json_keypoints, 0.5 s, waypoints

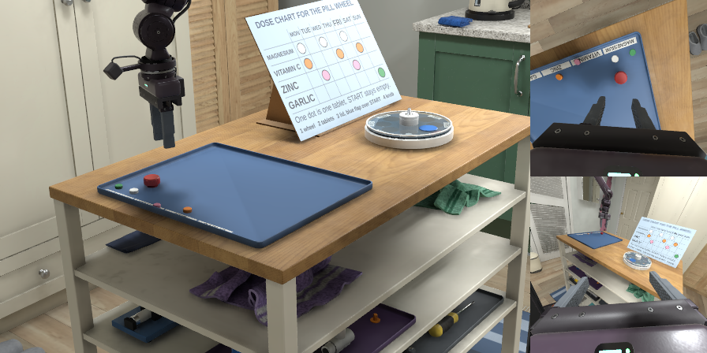R 356 -198 184, 9 97 -23, 96 -2 28, 110. L 249 698 98, 0 -1 -100, 86 51 0, 47. Base. Camera -1182 375 564, 93 9 -36, 8 -100 -4
{"right": {"points": [345.5, -313.9, 212.0, 293.5, -196.3, 166.0, 418.3, -198.9, 202.1]}, "left": {"points": [248.8, 699.0, 217.8, 278.1, 715.4, 97.8, 220.2, 681.2, 97.9]}, "base": [0.0, 0.0, 0.000]}

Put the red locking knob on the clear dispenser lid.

{"right": {"points": [345.8, -314.1, 211.7, 293.7, -196.5, 165.8, 418.6, -199.1, 201.8]}, "left": {"points": [233.9, 724.0, 193.1, 264.4, 740.7, 73.4, 204.8, 709.4, 72.8]}, "base": [-0.3, 0.0, 0.000]}
